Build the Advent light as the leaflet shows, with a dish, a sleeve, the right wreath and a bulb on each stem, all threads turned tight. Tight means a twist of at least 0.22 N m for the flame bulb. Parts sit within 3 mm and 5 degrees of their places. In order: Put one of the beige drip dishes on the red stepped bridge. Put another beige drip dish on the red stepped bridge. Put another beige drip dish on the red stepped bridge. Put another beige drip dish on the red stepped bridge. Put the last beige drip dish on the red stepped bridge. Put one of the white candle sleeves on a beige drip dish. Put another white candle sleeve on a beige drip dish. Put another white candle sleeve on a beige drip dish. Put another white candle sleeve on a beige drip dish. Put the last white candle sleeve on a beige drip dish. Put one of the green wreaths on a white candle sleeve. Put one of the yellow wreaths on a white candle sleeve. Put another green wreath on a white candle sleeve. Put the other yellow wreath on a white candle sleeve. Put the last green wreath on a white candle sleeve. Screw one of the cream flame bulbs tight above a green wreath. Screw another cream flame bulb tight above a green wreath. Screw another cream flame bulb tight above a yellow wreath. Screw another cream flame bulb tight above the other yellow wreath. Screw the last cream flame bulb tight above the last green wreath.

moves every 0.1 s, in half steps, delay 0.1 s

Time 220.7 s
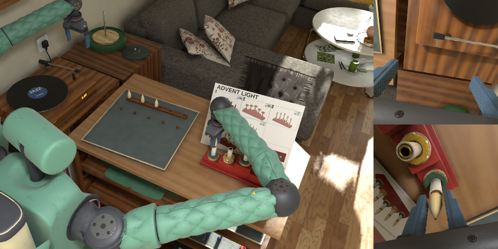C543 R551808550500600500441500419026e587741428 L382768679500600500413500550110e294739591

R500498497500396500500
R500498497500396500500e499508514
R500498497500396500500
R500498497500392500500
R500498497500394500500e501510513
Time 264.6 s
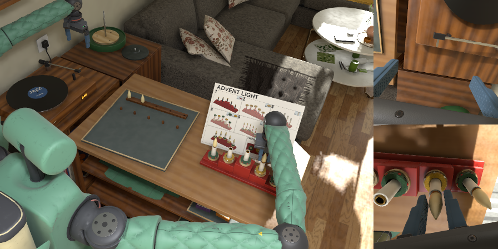C543 R601803524500600500600500501026e589754397 L382768679500600500413500550110e294739591

R499498498500394500500
R499496498501394502500e502500517
R499496498500394500500
R499496498500394500500
R499498498500396500500e502502517
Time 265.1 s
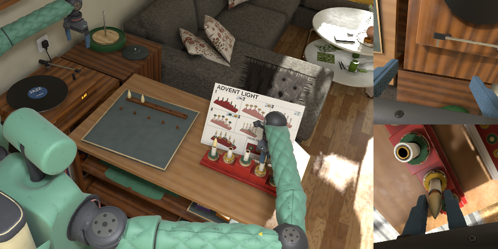C543 R601803524500600500561500579026e589755397 L382768679500600500413500550110e294739591

R499498498500396500500
R499496498500394500500
R500498497500396500500e502500517
R499496498500396500500
R499494498500396500500
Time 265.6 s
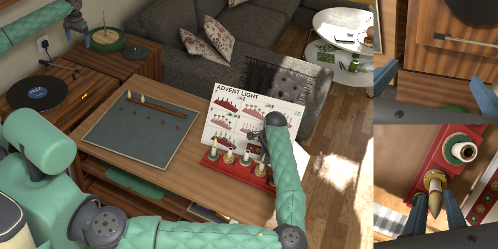C543 R601803524500600500465500594026e589756397 L382768679500600500413500550110e294739591

R499498498500394500500
R499498498500402500500e501498513
R497498497500438500500
hold
R499496498
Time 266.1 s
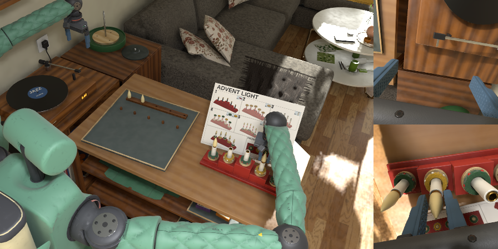C543 R601803524500600500406500535026e589756397 L382768679500600500413500550110e294739591

R499498498500500500483
hold
hold
hold
hold
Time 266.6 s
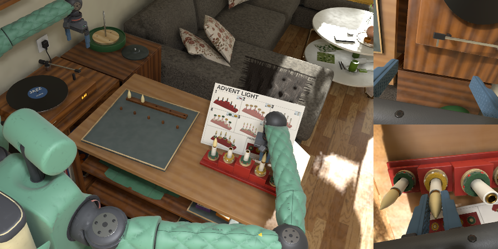C543 R601803524500600500406500534018e589756397 L382768679500600500413500550110e294739591

hold
R499496498500508500500
R499496498500544500500
R499496498500584500500
R499496498500602500500
R499496498500604500500e502496517
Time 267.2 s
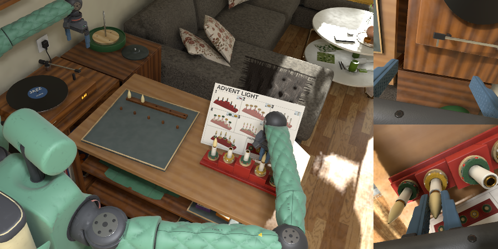C543 R601803524500600500429500570018e589756397 L382768679500600500413500550110e294739591

R499496498500606500500
R499496498500604500500
R499496498500604500500e501496513
R499496498500604500500
R499496498500606500500
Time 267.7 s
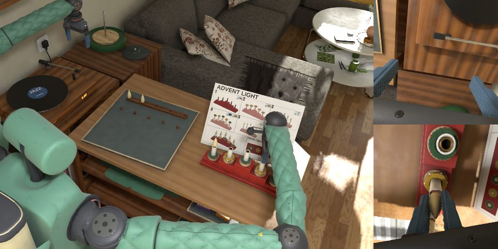C543 R601803524500600500531500595018e589755397 L382768679500600500413500550110e294739591

R499496498500604500500
R499496498500606500500e501494513
R499496498500606500500
R499496498500606500500
R499496498500604500500
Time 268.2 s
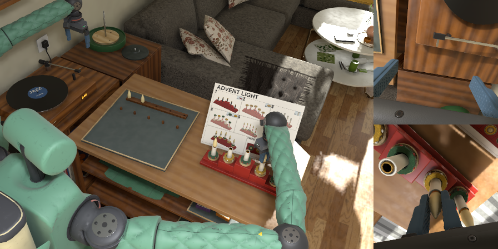C543 R601803524500600500597500525018e589755397 L382768679500600500413500550110e294739591

R499496498500602500500e501494520
R499496498500606500500
R499496498500606500500
R499496498500606500500e501496520
R499496498500604500500
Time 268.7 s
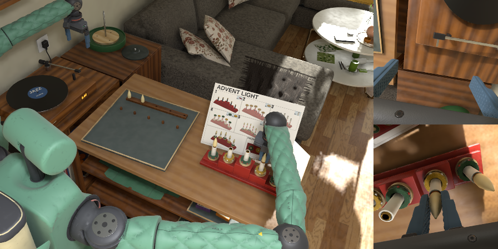C543 R601803524500600500574500432018e589754397 L382768679500600500413500550110e294739591

R499496498500604500500
R499496498500606500500
R499496498500604500500e500492516
R499496498500606500500
R499496498500606500500
